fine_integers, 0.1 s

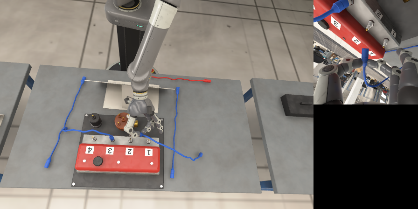R 710 221 207, 66 19 -72, -63 67 -40, 10, tips 0 -20 158, 30 94 176, 0 14 160, -30 95 176. Base. Camera 955 244 1055, -43 2 -90, -18 98 11
70985,22140,20693,-10296,21503,-1562,1041,0,-2018,15760,3034,9431,17609,0,1354,16006,-3034,9520,17641,0,0,0

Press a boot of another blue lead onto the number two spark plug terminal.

72208,20712,17367,-9710,21896,-1312,0,0,-316,14648,3034,9392,17596,0,-1443,14001,-3034,9517,17645,1,1,0
